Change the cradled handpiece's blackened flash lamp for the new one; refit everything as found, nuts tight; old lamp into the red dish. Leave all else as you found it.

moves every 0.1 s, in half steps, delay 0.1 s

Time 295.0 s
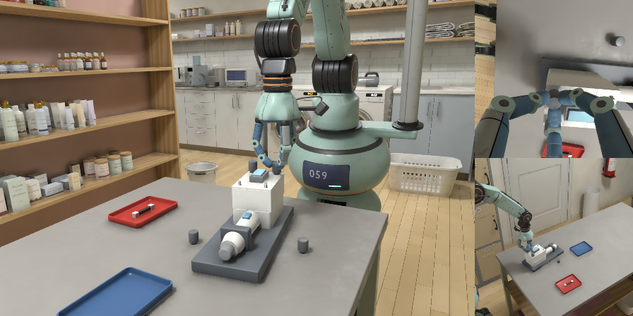C515 R520552439500600501424500435013t500486645i512507645m487508646e551431495

R501498503500570500500
R501498503500566500500t500518490m522484483
R501498503500564500500
R501498503500564500500
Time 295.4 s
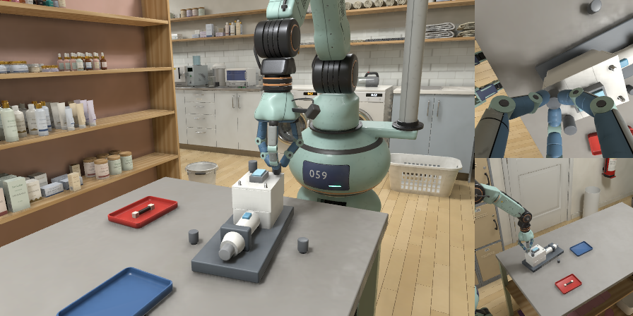C515 R519552439500600500401500483013t500485645i512507645m488508645e551431495

R502498501500564500500
R502498501500564500500
R502498501500564500500i476489484m521482484
R502498501500564500500
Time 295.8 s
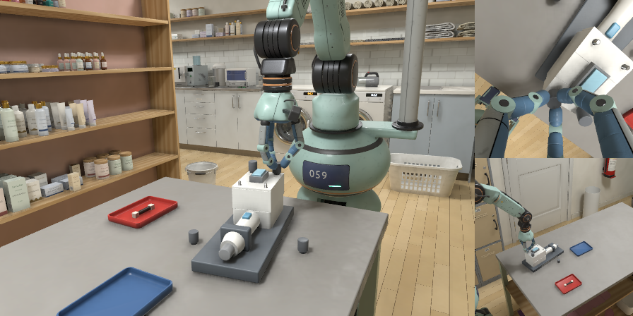C515 R519553439500600501405500531013t500486645i514505645m489510645e551431495

R502498501500564500500i474491484m518480485
R502498501498564499500
R502498501498566499500i473494484
R500498500500566500500m516479485
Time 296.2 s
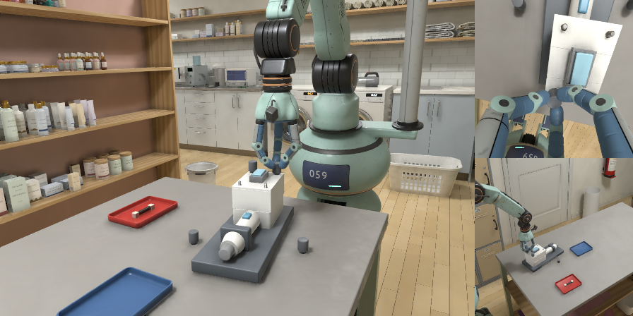C515 R520553439500600500430500572013t500485645i515503645m491510645e551431495

R500498500500556500500i471495483m515478485
R500500500500492500500
Rt501518490i470497483m513476485
hold
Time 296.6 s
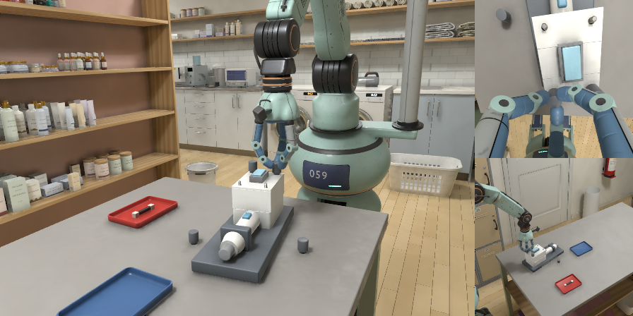C515 R520553439500600500442500581013t500485646i515503645m490510645e551430495

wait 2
Rt501515492i476495486m514481487
Rt500506497i490498496m505493496
Rt500499500i501500500m499500500
Rt500497500i502502500m497501500
Rt500495500i503503500m496502500
Rt500493500i504506500m492502500
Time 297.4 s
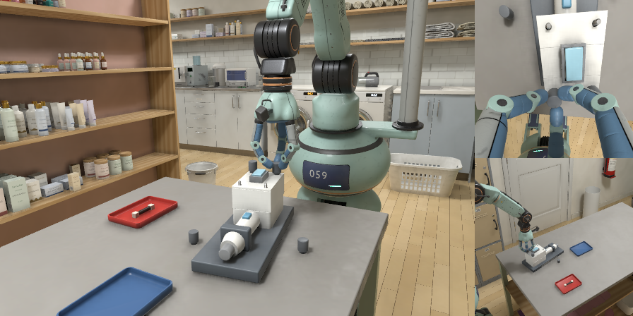C515 R520552439500600500441500581018t500483646i517504645m488511645e551430495

Ri504507501m492502501
Rt500497501i502505501m494501501
R500498500m497500501
R500480500
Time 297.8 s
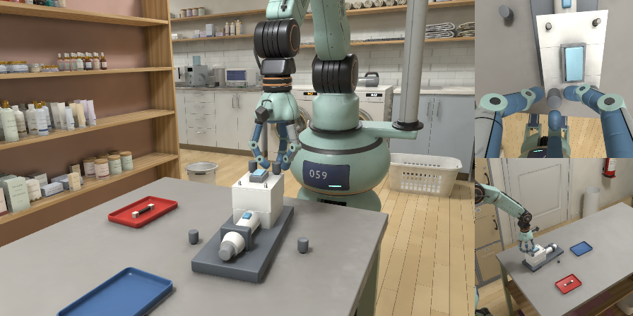C515 R520553439500600500442500581031t500476646i521511646m481513646e551431495

R501458498500496500500
R503454488500474500500
R505464476500446500500
R508488455500418500500
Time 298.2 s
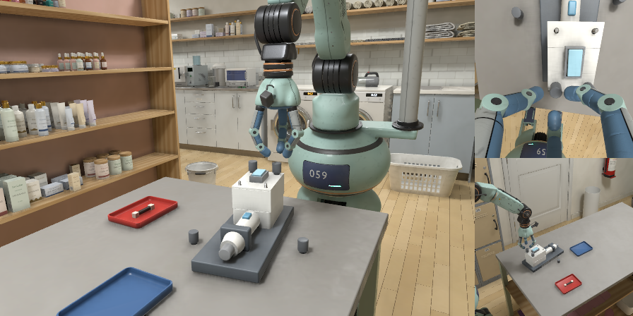C515 R520545437500600500431500572031t500476647i521512646m480512647e553428498

R513512437500400500500
R514526429500392500500
R514534431500388500500
R514538435500388500500
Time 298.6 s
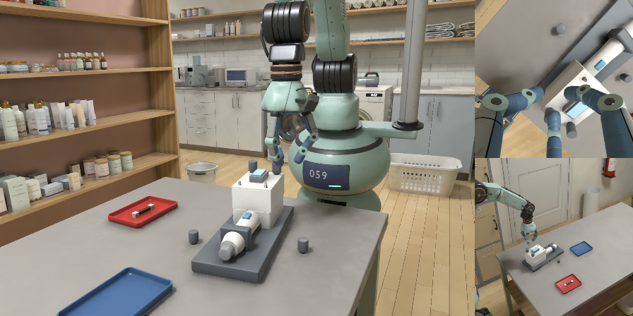C515 R523547424500600501400500505031t500476647i521512646m480512647e552433490

R513542437500388500500
R514546440497390501500
R512552444497390501500
R510558452500388500500
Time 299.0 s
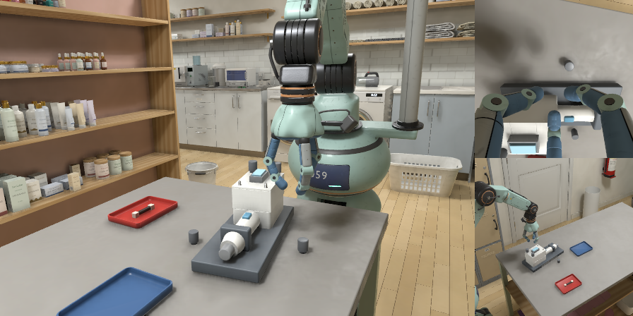C515 R526557410500600500430500429031t500476647i521512646m480512647e550442478

R509562460500390500500
R506558474498406499500
R503548488498426499500
R500526496500458500500
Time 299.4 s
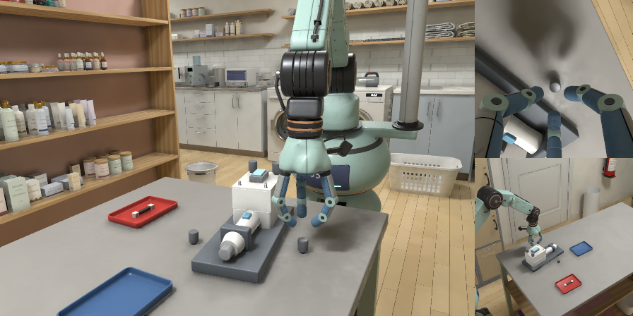C515 R528570403500600501498501400031t500476647i521512646m480512647e549452468

R499508497499486502500
hold
hold
R501516503500500500500
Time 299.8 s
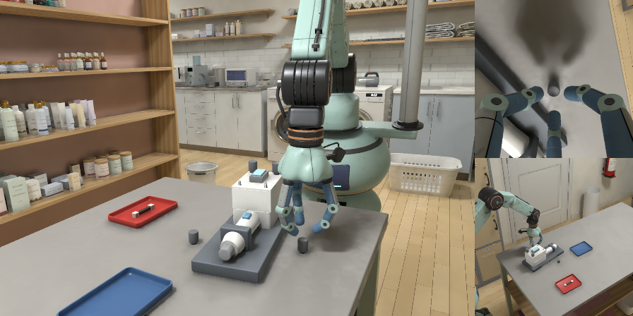C515 R528572402500600500511500401031t500476647i521512646m480512647e549455467

R501534503
R502536501
R500528500
R502516501
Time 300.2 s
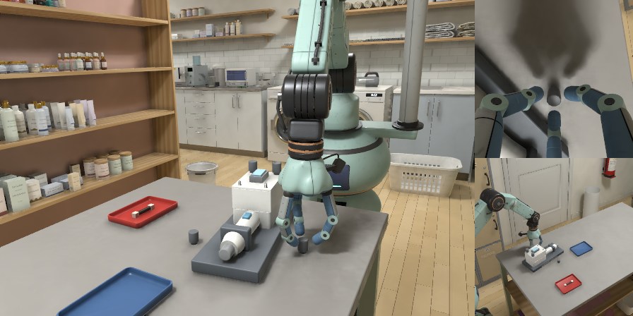C515 R528578403500600501511501401031t500476647i521512646m480512647e548457465

R500504500
hold
Rt500505500i496498500m504497500
hold
Rt500505500i496498500m504497500
